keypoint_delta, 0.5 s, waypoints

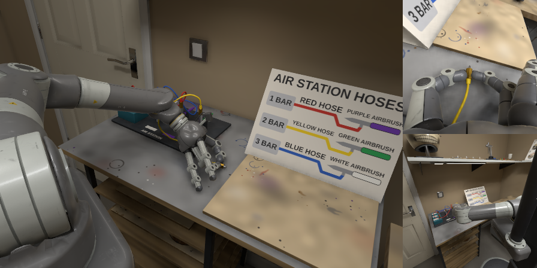R 81 588 722, 72 58 -38, -36 -15 -92, 8, tips 0 -18 157, 30 121 161, 0 13 159, -30 122 159. Camera 1498, 2 55 84, 100 -3 0

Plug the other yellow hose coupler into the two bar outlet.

R501480501495499491500501505t500516491i500488509m500474483r500486510
